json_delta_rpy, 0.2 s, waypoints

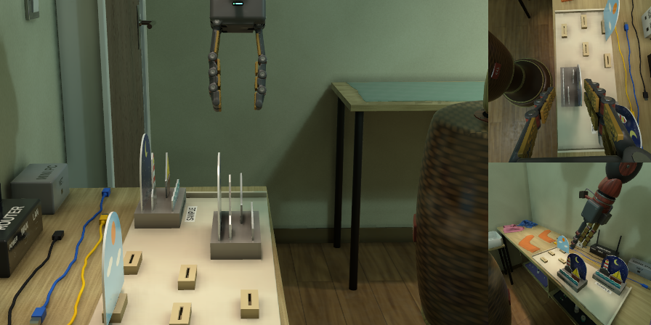R 496 -34 1001, -9 40 -91, 97 23 1, 54. Camera 224 1126 1208, 21 -94 -26, -98 -22 0

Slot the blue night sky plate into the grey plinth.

{"arm": {"position": {"x": -38.6, "y": -4.7, "z": 26.9}, "rotation": {"roll": -0.1, "pitch": 0.5, "yaw": 0.0}, "grip": 0.71}}
